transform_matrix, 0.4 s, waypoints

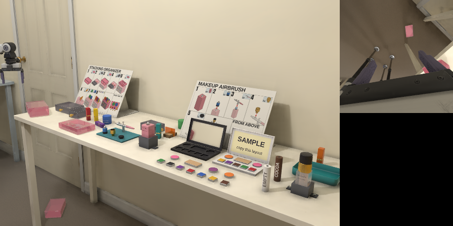R 589 22 961, -1 -1 -100, 71 -70 0, 110. Base. Camera -543 -2158 1364, 77 59 -27, 61 -79 1
matrix: 0.702 0.712 -0.006 0.589 0.712 -0.703 -0.009 0.022 -0.011 0.002 -1.000 0.961; gripper: 0.110
base: 0.000 0.000 0.000

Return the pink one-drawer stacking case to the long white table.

matrix: 0.703 0.712 -0.006 0.589 0.712 -0.703 -0.010 0.022 -0.011 0.003 -1.000 0.857
